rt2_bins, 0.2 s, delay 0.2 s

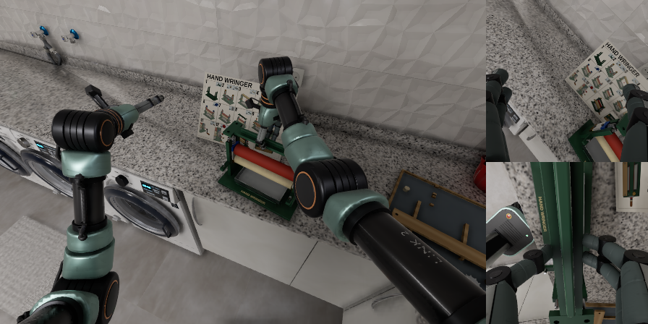R 666 -77 248, 0 0 -100, 84 -54 0, 30, tips 0 -23 144, 12 24 146, -12 24 146. L 634 288 384, 87 7 -49, 29 -87 40, 126, tips 0 75 145, 12 -74 147, -12 -74 147. Base. Head 0 49. Camera 134 1 757, 66 0 -75, 0 -100 0

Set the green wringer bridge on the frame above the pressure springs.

0 127 129 124 128 127 130 224 128 128 128 128 128 128 128 128 128 128 128 128 128 128 128 0 128 128 128 128 128 128 128 128 128 128 128 128 128 128
